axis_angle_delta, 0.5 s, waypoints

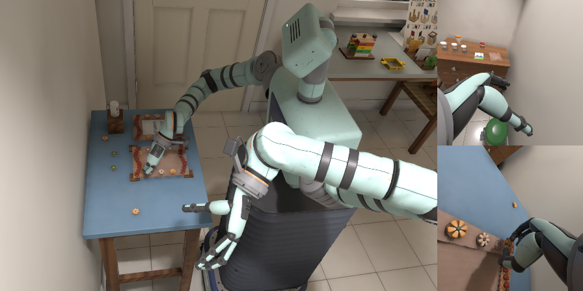R 484 -123 27, 30 -16 -94, 48 88 0, 9, tips 15 23 90, 15 54 91, 6 37 57. L 425 412 478, 83 -2 -55, 16 -95 28, 81, tips 13 10 103, 18 -89 104, 3 -89 105. Base. Camera 512 722 1023, -22 -67 -71, -98 17 13

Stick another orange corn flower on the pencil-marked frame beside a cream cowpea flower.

right position: -0.3 0.0 -1.9; rotation: -0.04 0.11 -0.99 0.5; gripper: 0.6; thumb: 0.0 0.2 -0.1; index: 0.0 -0.3 -0.1; middle: 0.0 0.0 0.0
left position: 0.0 0.0 0.0; rotation: 0.95 -0.30 0.00 0.1
